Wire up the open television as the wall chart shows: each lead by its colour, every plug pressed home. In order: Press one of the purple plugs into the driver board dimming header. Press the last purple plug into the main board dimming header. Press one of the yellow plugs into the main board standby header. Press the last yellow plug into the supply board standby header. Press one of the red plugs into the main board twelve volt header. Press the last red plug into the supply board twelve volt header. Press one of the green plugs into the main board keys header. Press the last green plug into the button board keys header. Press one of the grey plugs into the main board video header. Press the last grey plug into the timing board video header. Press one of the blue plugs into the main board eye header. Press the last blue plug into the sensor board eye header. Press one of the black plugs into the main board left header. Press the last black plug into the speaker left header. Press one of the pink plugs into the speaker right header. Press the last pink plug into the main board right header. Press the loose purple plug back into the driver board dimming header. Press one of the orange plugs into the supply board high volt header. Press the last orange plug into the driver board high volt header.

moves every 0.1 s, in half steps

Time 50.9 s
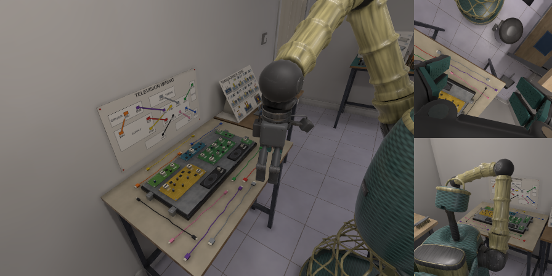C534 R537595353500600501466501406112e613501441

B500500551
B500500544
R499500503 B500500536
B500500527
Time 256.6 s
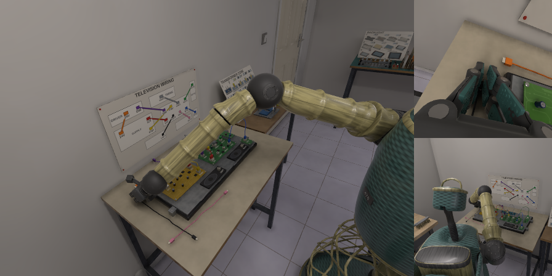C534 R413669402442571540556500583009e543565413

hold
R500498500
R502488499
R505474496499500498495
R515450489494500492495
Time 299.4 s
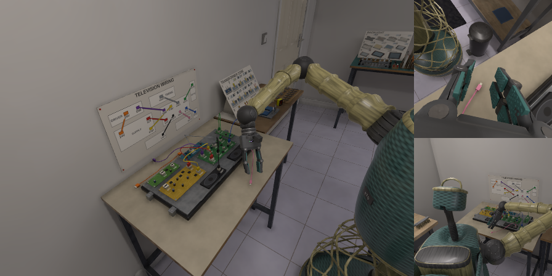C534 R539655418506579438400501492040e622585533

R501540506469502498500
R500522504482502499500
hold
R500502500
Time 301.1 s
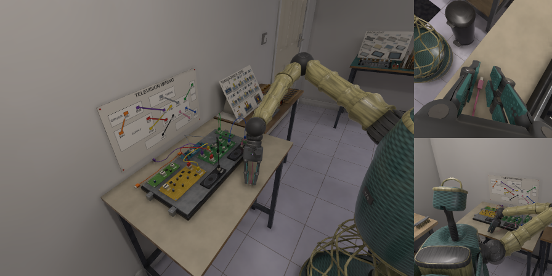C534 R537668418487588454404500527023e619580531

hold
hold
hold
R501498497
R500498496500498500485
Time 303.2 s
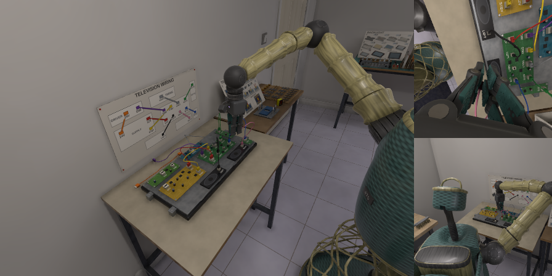C534 R523620445500600499461501592009e621541514

R474504590502596499500
R477524587503596501500
R484548573503586501500
R492570556502572499500
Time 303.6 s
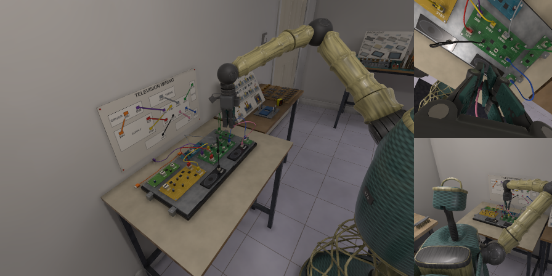C534 R517623466500600499538501593009e624541514

R496590537502550499500
R498600521503528501507
R501596508503512501500
R502580499
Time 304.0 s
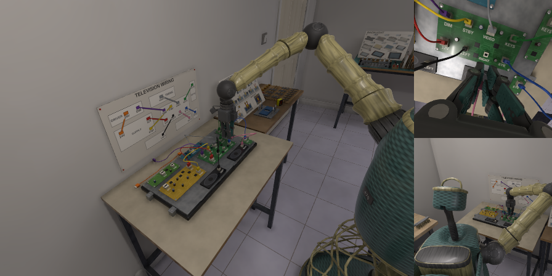C534 R516644472500600500560500580009e620545516

R501556497
R502534499
R502514499
hold
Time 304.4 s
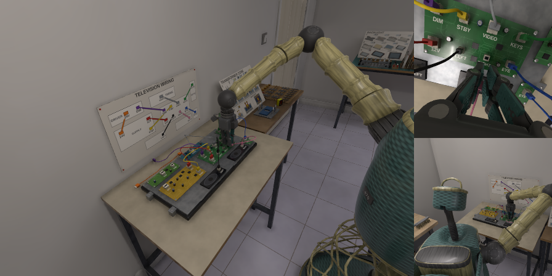C534 R517653472500600500560500580009e617547516

hold
R490512507
R480522513
R475528518
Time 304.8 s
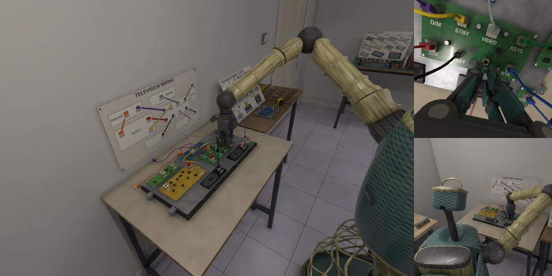C534 R514655473500600500560500580009e615549516

R479524516
R487518510
R491508504
R491500504
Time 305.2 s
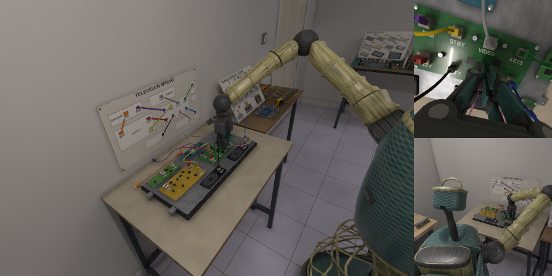C534 R511659476500600500560500580009e612551516

R492494506
R492492506
R492492506
R492496506
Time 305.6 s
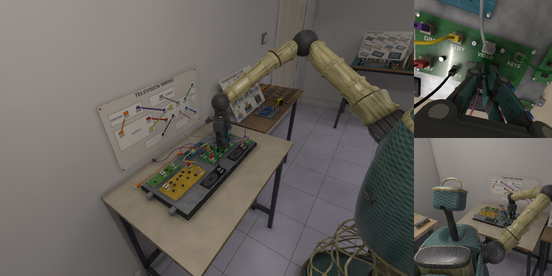C534 R509658477500600500560500580010e611551515

R493498505
R495498502
hold
hold
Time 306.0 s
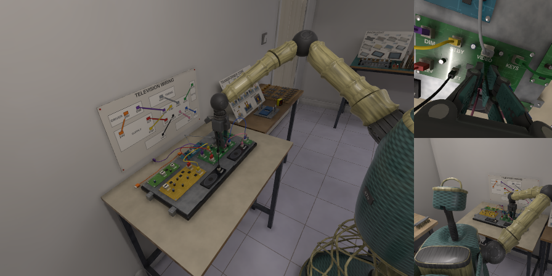C534 R508658478500600500560500580010e611551515

hold
R498500501
R496498502500500500490
R496488502
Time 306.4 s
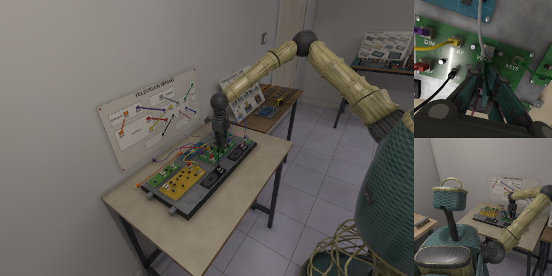C534 R508658478500600500560500580010e611551515

R498480501
R495482502
R493492503
R493502503
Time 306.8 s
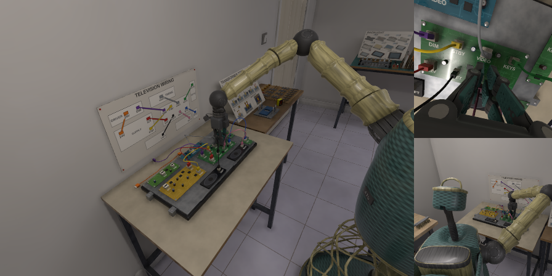C534 R507655479500600500560500580009e611551515

R495504504
hold
hold
hold
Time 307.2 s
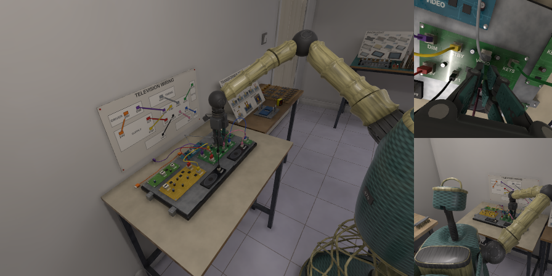C534 R506655479500600500560500580009e611551515

R501506497504500498500
R500514496505500498500
R501518497498500501500
R503522501492500506500
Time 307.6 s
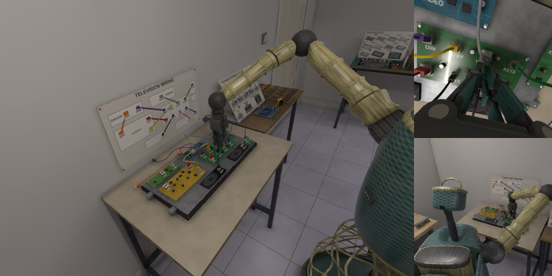C534 R506657479500600500560500580009e609551514

R503524501
R502522499502500499500
R501514497505500496500
hold
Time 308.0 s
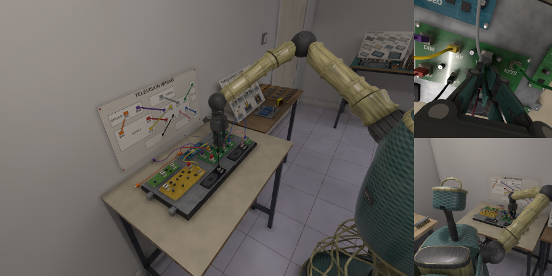C534 R506658479501600500560500580009e609552515

hold
R502506499
R501498497
R503496497
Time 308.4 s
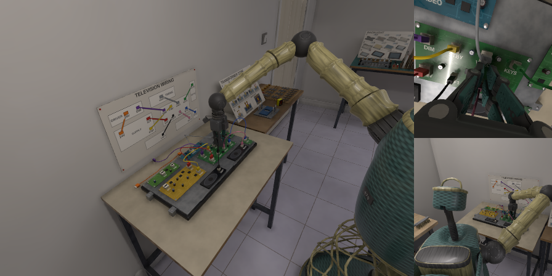C534 R506658479500600500560500580009e610552515

hold
hold
R501496497499500498510
hold
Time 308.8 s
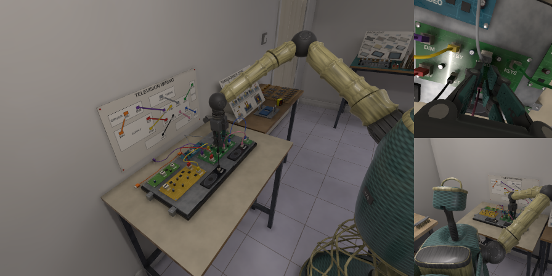C534 R506658479500600500560500580018e610552515

hold
hold
R500496500
R500486500
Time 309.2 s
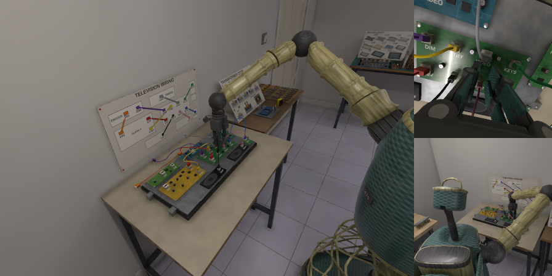C534 R506657479500600500560500580019e610552515

R502470499
R507452501
R511432504
R516412506
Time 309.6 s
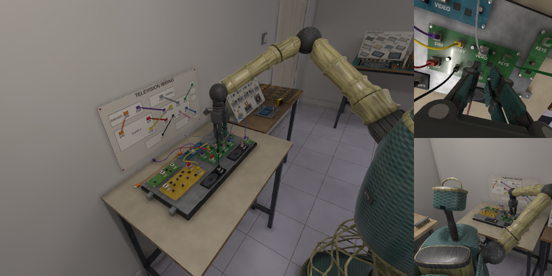C534 R508645480500600500560500580019e615548515

R506400504500494500526
R486398498500484500500
R456410489500466500500
R424428481500446500500
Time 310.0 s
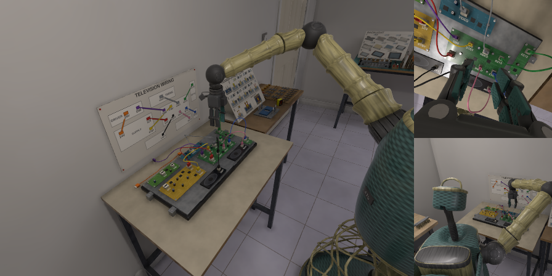C534 R502624479499600500544501590045e617543513

R397450475499430498500
R378470471500420500500
R367488467500416500500
R367498467501416502500
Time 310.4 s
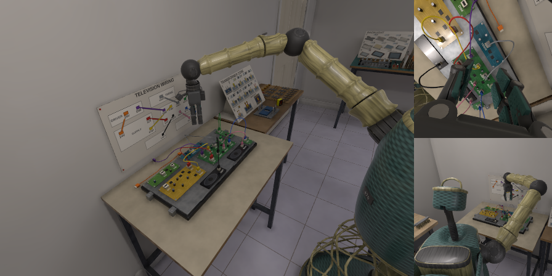C534 R476617473501600499485501599045e595547502

R371506465501416502500
R374514468501416502500
R377532469499414503500
R379554468499414503500
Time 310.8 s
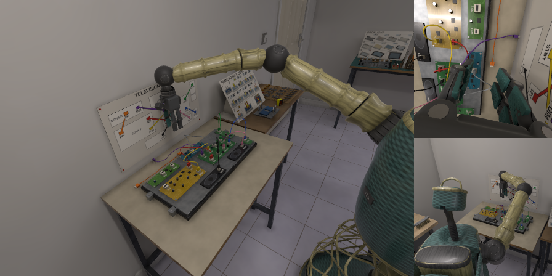C534 R449621466501600499429502570045e571559486

R388576473501422502500
R403594477502432504500
R427598482502450504500
R451590489502470504500
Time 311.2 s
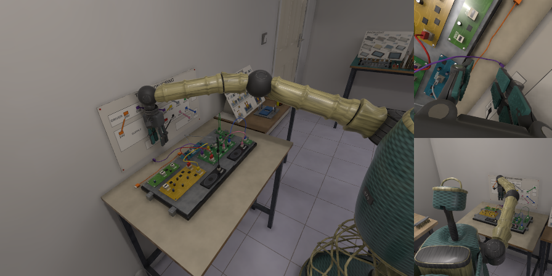C534 R431638462501600499406501535045e551579469

R471568493501486502500
R485546500
R492526501
hold
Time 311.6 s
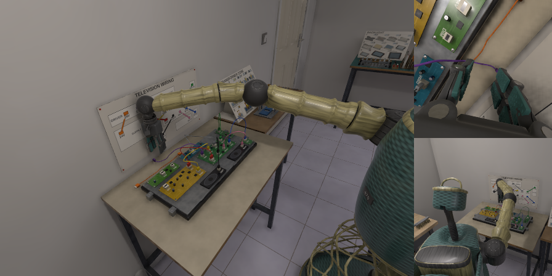C534 R427649462501600499404501529045e547588464

hold
hold
R503500497496508502485
R506498493489518505500
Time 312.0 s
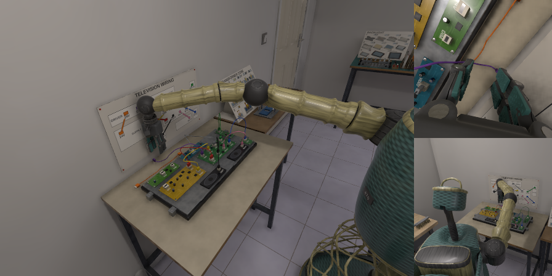C534 R427649461500600498406501533045e547587465

R505496491483532510500
R503496492475544513500
R498496495471552519500
R495496498469560524500e552482584
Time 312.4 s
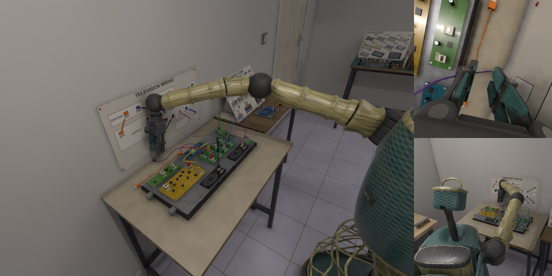C534 R427649460484597482423499563030e554585478

R496494500471562528500
R498496501474560531492
R498500501480558529500
R498506501486554524500
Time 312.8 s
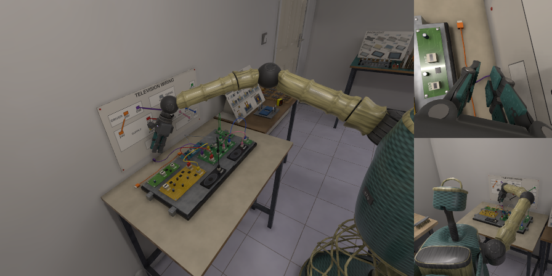C534 R426649461456588480458500591022e567579493

R496514500492552521500
R494520501495552519500
R493522503498550516500e493436459
R495520502499546513500e485430441
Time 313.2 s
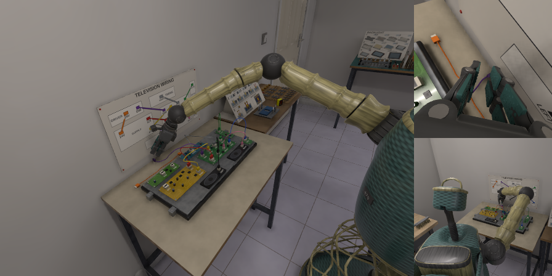C534 R425653461442581495491500600022e569568491

R496518500501542513500e478430425
R495516502501542513500
R491516504503542512500
R491518504505542511500
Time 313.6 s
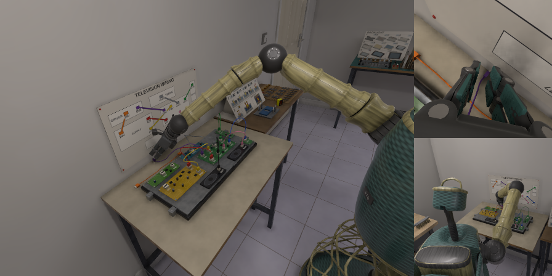C534 R423658462436575517526501597022e564555473

R491514504507536510500
R489508505506526508500
R492504506504516505500
hold
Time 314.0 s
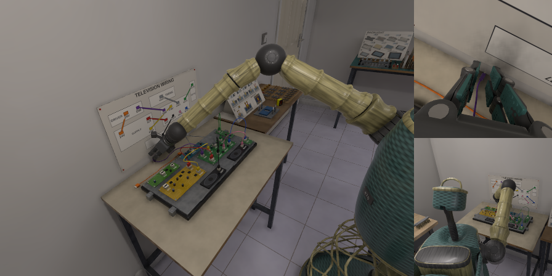C534 R422660464436571529542500591022e558553459

hold
hold
hold
R500512500500500500496
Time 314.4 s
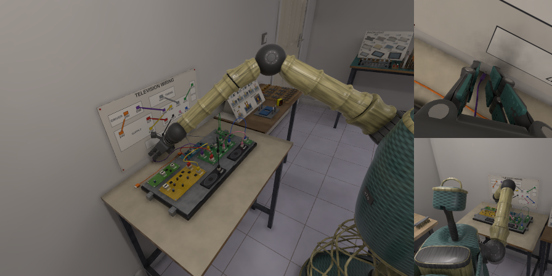C534 R422660463436571530542500591022e558553459

R498524501
R497530499
R497530499
R498524501e490512491
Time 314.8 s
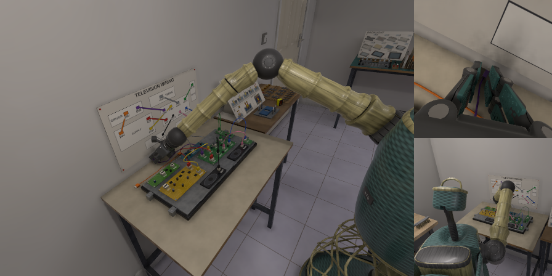C534 R421667464436571530542500591018e556556458

R500516500e492508491
R500508500
hold
R500500500500500500482
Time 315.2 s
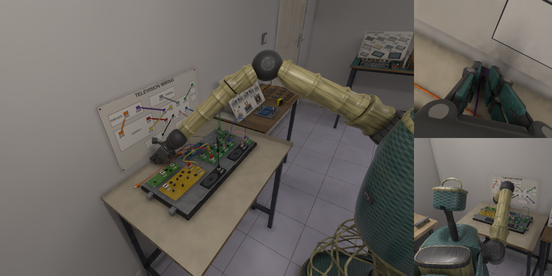C534 R421668464436571530542500591018e555557457

hold
hold
hold
R502498499
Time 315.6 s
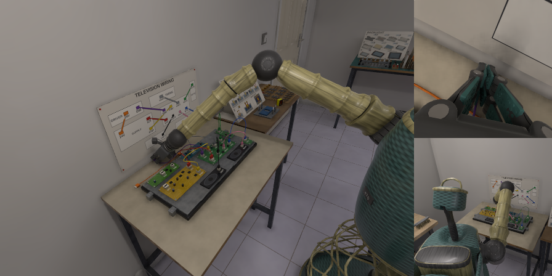C534 R421668464436571529542500591002e555558457

R502494495500498500500
R503488492500496500500
R505486491500496500500
R503488492500496500500
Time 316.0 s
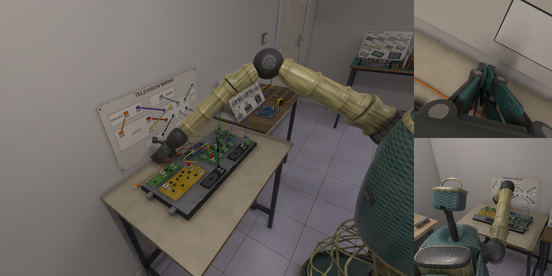C534 R422666462435571528540500592002e556556457

R502492495
hold
hold
hold
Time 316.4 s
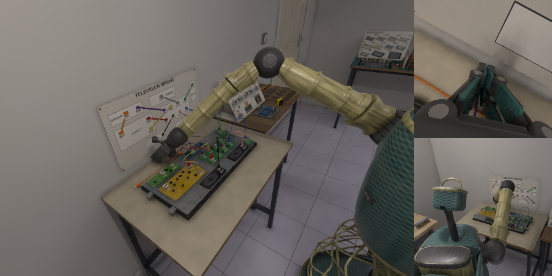C534 R422666462435571527539500592002e556555458

hold
R499498487500492500500
R499498472500486500500
R499496463500482500500
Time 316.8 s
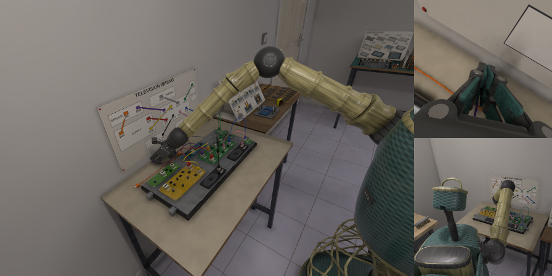C534 R422665458433571523533500595002e556555458

R497496460500480500500
R498498461500480500500
R500502465498480501500
R501502467498480501500
